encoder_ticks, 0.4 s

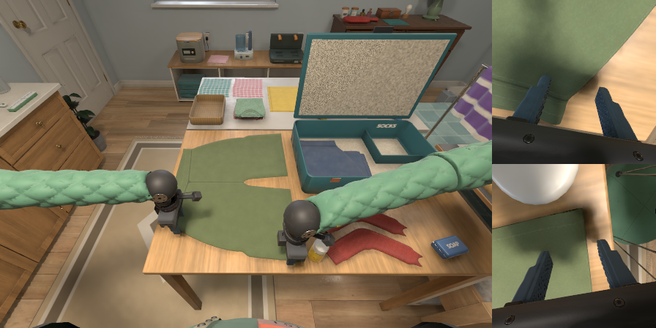R joints 75 46 -118 142 -126 76 13, 364 -133 837, 0 0 -100, -100 1 0, 55. L joints 67 60 -101 134 60 -76 -13, 462 231 837, 0 0 -100, -100 1 0, 55. Torso joints 747. Base. Head 0 48. Camera 112 2 1510, 68 0 -73, 0 -100 0
2907,2571,711,3659,609,2911,2198,55,2806,2735,901,3569,2729,1178,1903,55,747,0,0,2048,2047,2593

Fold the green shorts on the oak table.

2903,2570,710,3655,606,2909,2197,55,2804,2734,901,3567,2727,1180,1903,55,747,0,0,2048,2048,2593
